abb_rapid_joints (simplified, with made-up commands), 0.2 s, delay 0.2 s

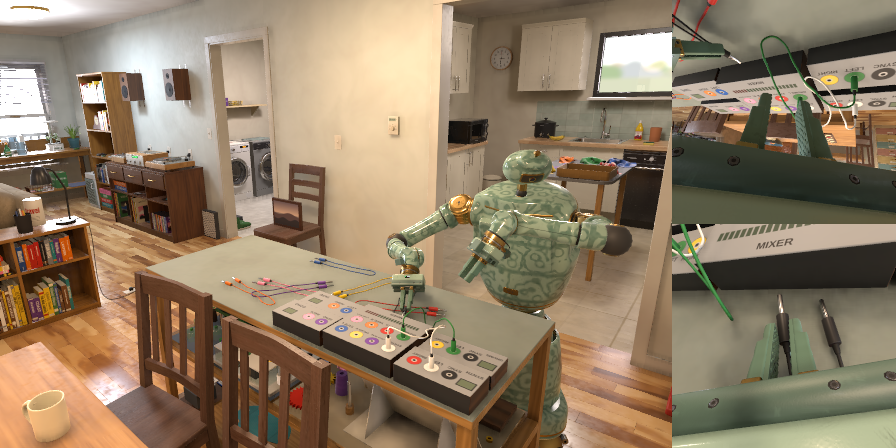R joints 60 47 -51 111 52 -58 -125, 649 -176 42, 75 37 -55, 37 -92 -13, 13. L joints 118 28 -88 102 97 -78 66, 614 19 194, 52 -36 -77, 57 82 1, 27. Torso joints 187. Base. Camera 1853 594 758, -72 -64 -28, -66 75 -3
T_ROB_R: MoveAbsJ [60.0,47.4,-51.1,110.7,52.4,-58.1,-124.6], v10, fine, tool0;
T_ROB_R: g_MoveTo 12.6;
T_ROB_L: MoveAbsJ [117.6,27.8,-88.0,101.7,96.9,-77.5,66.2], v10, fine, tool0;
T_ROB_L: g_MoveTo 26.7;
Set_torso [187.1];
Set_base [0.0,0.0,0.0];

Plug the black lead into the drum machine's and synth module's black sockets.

T_ROB_R: MoveAbsJ [64.4,45.5,-46.7,112.2,61.5,-59.1,-113.6], v300, fine, tool0;
T_ROB_R: g_MoveTo 0.0;
Set_base [0.1,-0.1,0.0];
